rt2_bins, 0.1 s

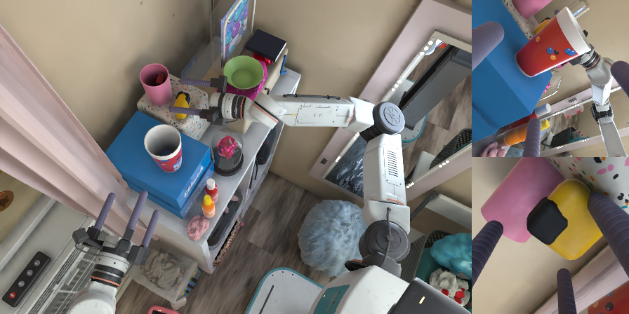R 735 -318 258, 94 25 -21, -20 -5 -98, 92. L 660 -9 294, 26 -96 -11, -37 -20 91, 116. Camera 375 87 1094, 16 -36 -92, -88 -48 4

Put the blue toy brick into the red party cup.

0 130 129 127 128 128 128 54 127 128 128 128 128 128 0
